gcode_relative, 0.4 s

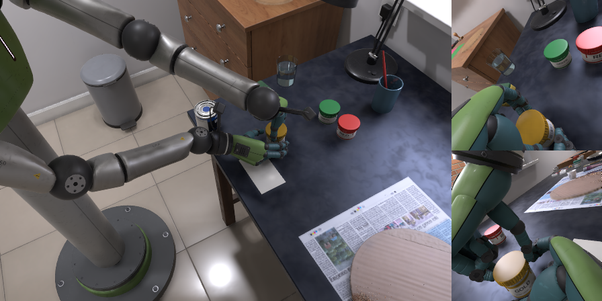R 676 153 25, 54 69 -48, 80 -60 3, 72, tips 15 3 125, 24 90 126, 6 90 125, -10 40 66, -21 39 60. L 688 167 59, 0 -1 -100, -20 -98 1, 52, tips 15 -12 125, 23 -78 125, 6 -79 125, -10 -43 56, -22 -42 51. Camera 681 -485 823, -13 59 -80, 99 12 -7

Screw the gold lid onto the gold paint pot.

T1 G91 G1 X0.1 Y0.5 Z0.1 A0.2 B0.1 C0.9 S64.2
T1 M100 (thumb) -0.1 3.3 0.0
T1 M100 (index) 0.0 -4.2 0.0
T1 M100 (middle) 0.0 -5.2 0.0
T2 G91 G1 X-9.7 Y-11.6 Z0.1 A0.0 B0.0 C1.0 S36.4
T2 M100 (thumb) 1.8 -14.3 -7.0
T2 M100 (index) -0.4 6.9 -2.1
T2 M100 (middle) 0.6 7.2 -3.1
